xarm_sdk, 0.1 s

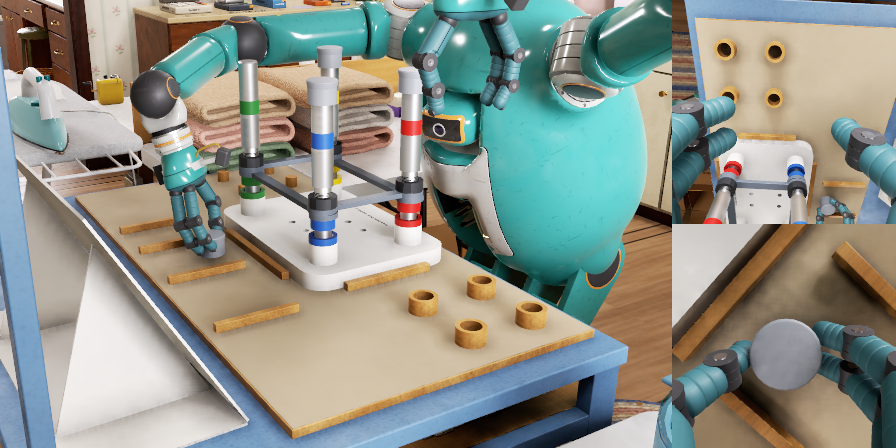R 566 -45 38, -22 25 -94, 70 72 2, 36, tips 0 -27 146, 12 26 147, -12 26 147. L 419 379 320, -1 0 -100, 100 0 -1, 63, tips 0 40 145, 12 -40 146, -12 -40 146. Base. Camera 1012 1100 516, -47 -81 -35, -86 51 0
right.set_servo_cartesian([565.6, -44.7, 37.8, 178.7, -19.3, 136.1])
right.set_gripper_position(241)
right.move_thumb(0.0, -26.6, 145.7)
right.move_index(11.5, 26.2, 146.8)
right.move_middle(-11.5, 26.4, 147.1)
left.set_servo_cartesian([418.8, 378.6, 320.1, -179.6, 0.2, 89.7])
left.set_gripper_position(424)
left.move_thumb(0.0, 40.4, 145.1)
left.move_index(11.5, -39.5, 146.4)
left.move_middle(-11.5, -39.7, 146.4)
base.move(0.0, 0.0, 0.0)

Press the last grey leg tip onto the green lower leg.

right.set_servo_cartesian([565.6, -44.7, 46.8, 178.6, -19.3, 136.1])
right.set_gripper_position(118)
right.move_thumb(0.0, -2.6, 135.6)
right.move_index(11.5, 7.6, 140.2)
right.move_middle(-11.5, 8.0, 140.6)
left.set_servo_cartesian([418.8, 378.5, 320.2, -179.6, 0.2, 89.7])
left.set_gripper_position(431)
left.move_thumb(0.0, 40.7, 145.1)
left.move_index(11.5, -39.5, 146.2)
left.move_middle(-11.5, -40.0, 146.5)
